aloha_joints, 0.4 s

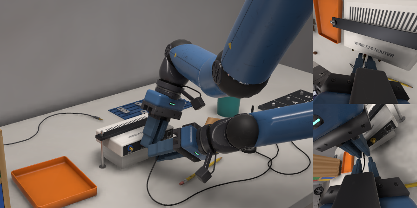R joints -43 3 70 -53 -17 105, 513 115 61, 79 41 -45, 4 -76 -64, 22. L joints -23 27 57 -22 -95 25, 547 109 72, -2 41 -91, 3 -91 -41, 16. Torso joints 785. Camera -246 748 611, 71 -59 -39, -63 -78 3
[-0.398, 0.476, 0.997, -0.383, -1.662, 0.436, 0.17, -0.750, 0.056, 1.219, -0.929, -0.300, 1.833, 0.24, 0.785]

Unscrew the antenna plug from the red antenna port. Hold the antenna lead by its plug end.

[-0.395, 0.473, 0.997, -0.381, -1.657, 0.435, 0.17, -0.751, 0.056, 1.220, -0.927, -0.301, 1.831, 0.24, 0.785]
